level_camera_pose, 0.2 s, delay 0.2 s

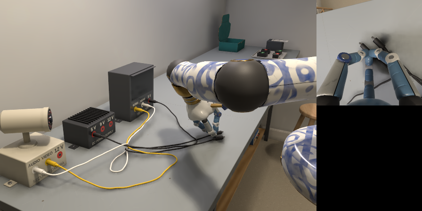R 180 435 900, 47 84 27, -73 54 -41, 0, tips 0 -8 146, 6 3 146, -7 4 146. Base. Camera 455, 0 36 93, 100 -1 0
R545609475547584527427554459000t500500500i500500500m500500500 B500500500

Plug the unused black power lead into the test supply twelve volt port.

R545603475547584527426554459000t500507496i490495495m508496495
